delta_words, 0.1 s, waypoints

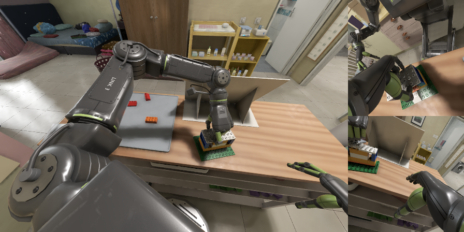R 405 437 97, -24 91 34, 24 -28 93, 96, tips 15 -12 123, 21 106 124, 4 106 125, -13 107 122, -28 104 102. L 155 408 272, -2 100 1, -18 -2 98, 36, tips 15 -12 111, 15 -81 111, 6 -45 64, -10 -43 57, -22 -42 52. Base. Head 33 47. Camera 508, 0 73 68, 100 0 0

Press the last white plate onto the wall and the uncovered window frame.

R tipaway 0 L left 1 down 2 near 1 close 16t500480495i503519494m500500501r500501501l501500501 B500499500 E498500
